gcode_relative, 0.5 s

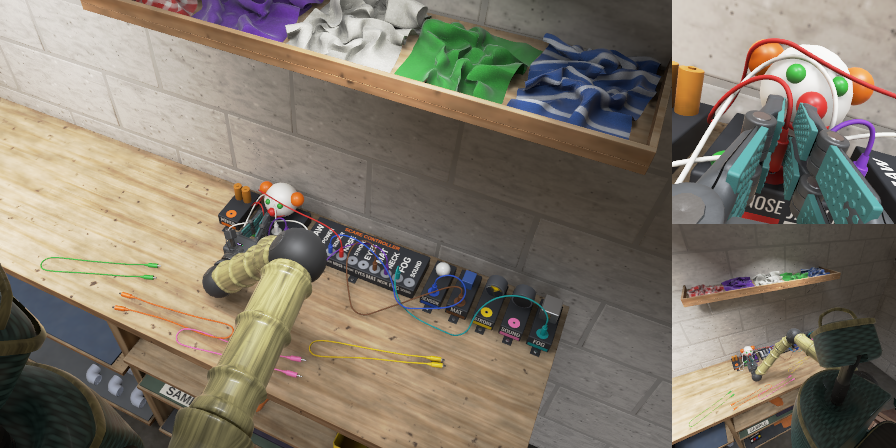R 940 47 919, 99 -11 2, -11 -99 0, 11. Camera -117 -545 2249, 63 22 -75, 33 -95 0

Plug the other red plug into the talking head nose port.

G91 G1 X0.3 Y-0.6 Z-10.2 A0.0 B0.0 C0.0 S0.4
